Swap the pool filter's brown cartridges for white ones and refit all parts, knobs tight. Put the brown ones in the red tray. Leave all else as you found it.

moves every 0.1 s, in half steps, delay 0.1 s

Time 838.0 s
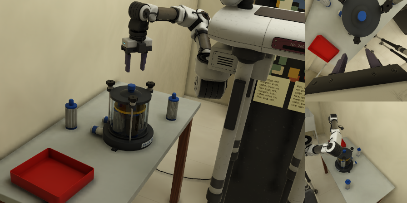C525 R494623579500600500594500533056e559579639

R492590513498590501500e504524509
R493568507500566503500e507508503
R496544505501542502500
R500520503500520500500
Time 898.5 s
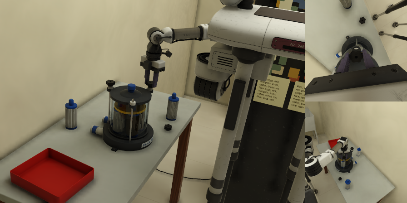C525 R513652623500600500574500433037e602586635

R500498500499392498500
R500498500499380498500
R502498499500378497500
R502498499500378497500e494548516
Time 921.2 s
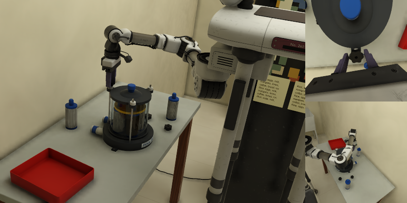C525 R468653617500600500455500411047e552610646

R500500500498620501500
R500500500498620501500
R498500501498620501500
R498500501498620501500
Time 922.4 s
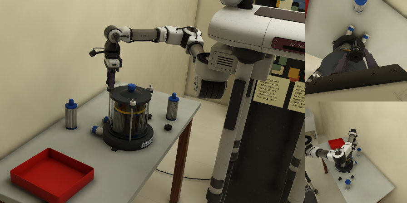C525 R468653617500600500492500600047e554597645

R500500500500622503500
R500500500500622500500
R499500498498620501500
R500500500498620501500
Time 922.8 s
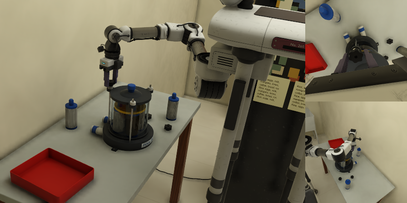C525 R468653617500600500571500570047e554591643

R500500500498620501500e500478493
R500500500498620501500e498502501
R500500500498620501500e498504501
R501500502498620501500
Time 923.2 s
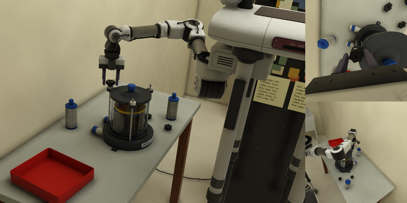C525 R468653617500600500600500491047e554589643

R500500500500612500460
R500500500500572500460
R500500500500528500460
hold
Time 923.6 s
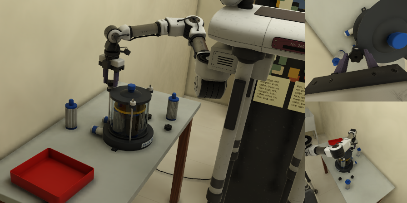C525 R468653618500600500581500441038e554584641

R500500500500500500462
hold
R500500500500492500500
R500500500500452500500
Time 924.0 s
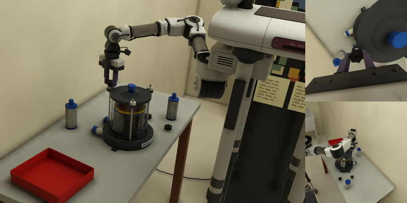C525 R468653618500600500582500443037e554585641

R500500500500406500500
R500500500502384499500
R500500500502380499500e497540512
R500498500502378499500
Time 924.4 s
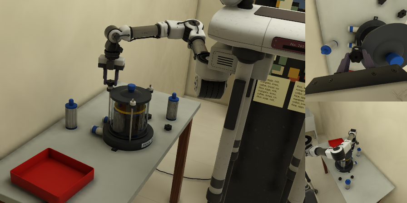C525 R468653618499600499599501514037e555591643

R500498500502378499500
R500498500503378498500
R500498500503378498500
R500498500504378499500
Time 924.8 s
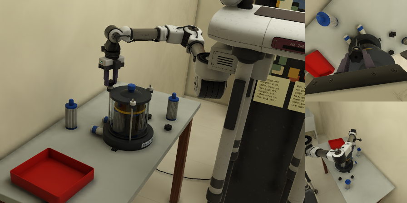C525 R468653618499600498553502585037e554597645

R500498500504380499500
R500498500504380499500
R500498500504378499500
R500498500504378499500
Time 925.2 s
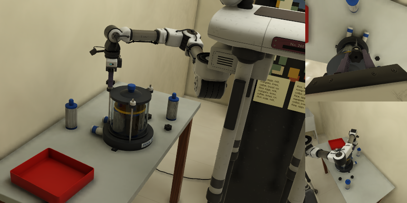C525 R468653617500600498469502595037e553602646

R500498500506378501500
R500498500504378502500
R500498500504378502500
R500498500504380502500
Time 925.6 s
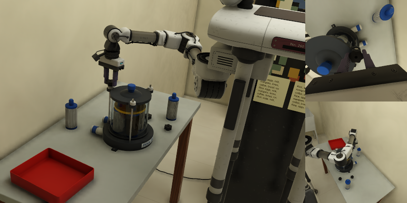C525 R468653617501600499407501536037e552605646

R500498500503380500500e500520503
R500498500501378502500
R500498500501378502500e503500500
R498498501501378502500e503480498
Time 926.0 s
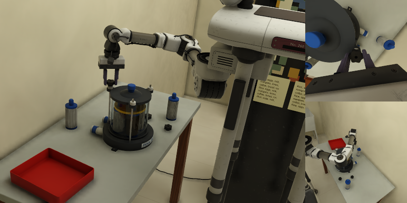C525 R468653617501600499412500452037e552608646

R498498501501378502500
R498498501503378500500
R498498501503388500500
R498498501503428500500
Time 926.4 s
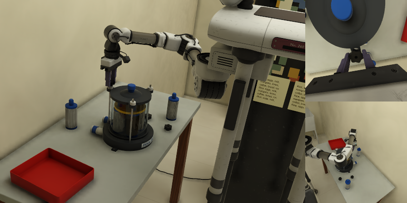C525 R468653617500600499479499402037e552608646

R498500501503472500500
hold
hold
R498500501501500502510
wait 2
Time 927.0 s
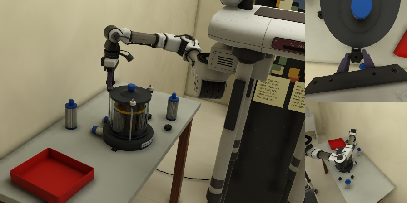C525 R468653617500600499492499400037e552609646

hold
R500500500501508502500
R502500499500550500500
R502500499500594500500
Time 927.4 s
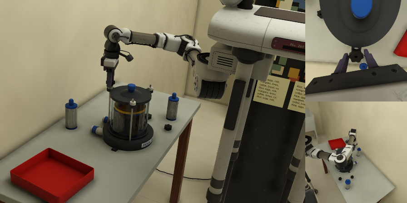C525 R467653618499600500486500401047e552608646

R500500500500616500500
R500500500498620501500
R500500500498622501500
R500500500498622501500
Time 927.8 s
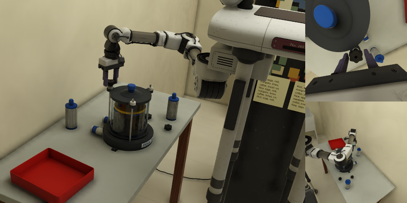C525 R468653618500600500418500443047e553604646

R500500500498622501500
R501500502498622501500
R500500500498620501500
R500500500498620501500e503484498
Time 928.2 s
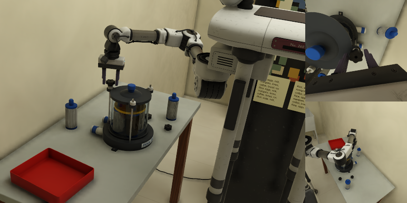C525 R468653618500600500404500527047e553599645

R500500500498622501500
R500500500500622500500
R500500500500620500500
R499500498498620501500
